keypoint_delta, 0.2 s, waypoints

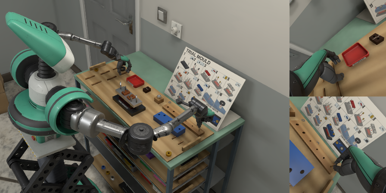R 280 1049 1146, 1 100 2, 54 -2 84, 0, tips 15 36 124, 17 54 126, 7 44 70, -10 41 62, -22 39 56. L -125 1052 1625, 0 100 0, -80 0 -60, 38, tips 15 -20 125, 24 -73 125, 6 -73 125, -10 -40 66, -22 -39 59. Base. Camera 1121, 0 61 79, 100 0 0

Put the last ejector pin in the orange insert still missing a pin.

R492475504501501500500501500t501504499i501496499m500500500r500500500l500500500 L500500500503500503496500498t500500500i500500499m499500500r500500500l500500499 B500500500
